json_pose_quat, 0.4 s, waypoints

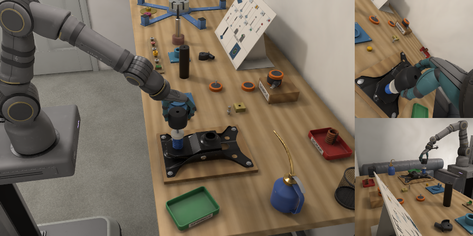R 512 -50 180, 1 0 -100, 99 11 1, 55, tips 12 6 104, 20 74 105, 5 74 105. Base. Camera 396 -820 817, 11 76 -64, 99 -15 -1
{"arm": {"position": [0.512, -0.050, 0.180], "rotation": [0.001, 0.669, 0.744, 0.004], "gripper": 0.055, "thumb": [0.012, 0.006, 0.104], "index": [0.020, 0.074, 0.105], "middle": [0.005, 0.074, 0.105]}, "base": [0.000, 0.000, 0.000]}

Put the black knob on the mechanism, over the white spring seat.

{"arm": {"position": [0.511, -0.050, 0.167], "rotation": [0.000, 0.684, 0.729, 0.004], "gripper": 0.041, "thumb": [0.013, 0.024, 0.103], "index": [0.019, 0.064, 0.105], "middle": [0.005, 0.065, 0.104]}}
